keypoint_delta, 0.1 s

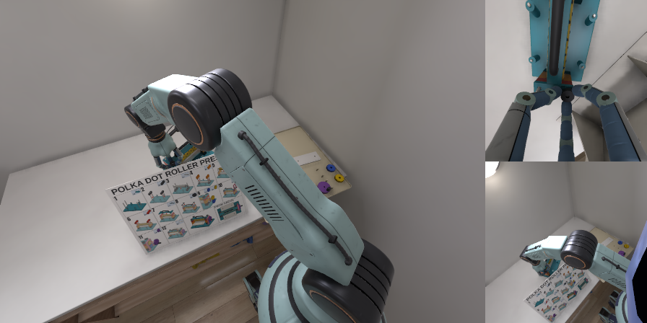R -285 611 434, 1 100 0, 52 -1 -85, 20, tips 0 -17 147, 17 9 148, -14 9 148. Base. Head -26 54. Camera 732, 0 81 58, 100 0 0

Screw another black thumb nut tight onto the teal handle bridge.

R495501494496500507504500493t500496499i502503500m495502500 B500500500
